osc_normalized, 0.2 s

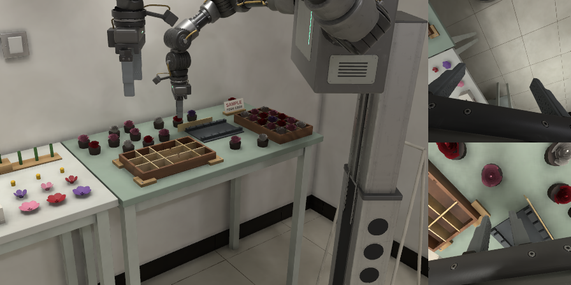R 502 -434 111, 0 0 -100, 18 -98 0, 31. L 555 304 453, 0 0 -100, 0 100 0, 110. Base. Camera 400 1273 738, -2 -91 -40, -100 2 1

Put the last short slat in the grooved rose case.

[-0.045, -0.179, 0.005, 0.002, 0.000, 0.225, 0.43, 0.000, 0.000, 0.000, 0.000, 0.000, 0.000, -1.00, 0.000, 0.000, 0.000]
